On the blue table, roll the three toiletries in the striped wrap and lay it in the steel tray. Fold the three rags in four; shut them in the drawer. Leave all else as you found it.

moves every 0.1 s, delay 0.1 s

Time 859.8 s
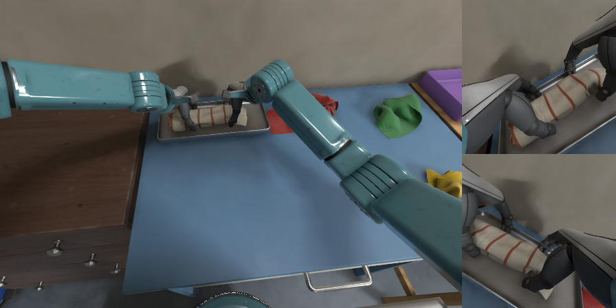C554 R499613370470595497486499599064t515507625i521586625m504587625e564585293 L472613367530595505511502401064t515493624i521413626m504414625e413535295 E494554

R500495500 L501494500
R500495500 L501494500m499500501
R500494499 L500494500
R500494499 L499494500
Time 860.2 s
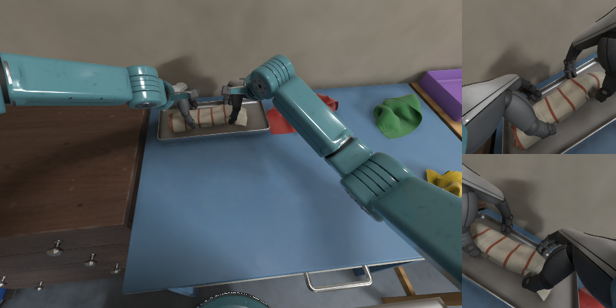C554 R499611370470595497486498599064t515507625i521586625m504587625e564584294 L473610367530595505511502401064t515493624i521413626m504413625e413533295 E494554

R500494500 L500494500e501493500
R500494500 L500494500
R500494500 L500494499
R500494500 L499495499
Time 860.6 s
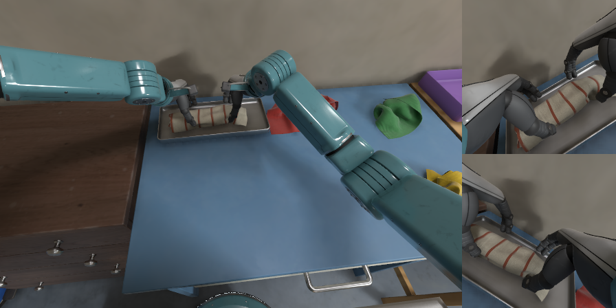C554 R499608370470595497486498599064t515507625i521586625m504587625e564583294 L473608367530595505511502401064t515493624i521413626m504413626e413531294 E494554

R500494500 L499494500
R501494500 L500494500
R501494500 L500494500
R502495499501499500500 L499495500501501500500
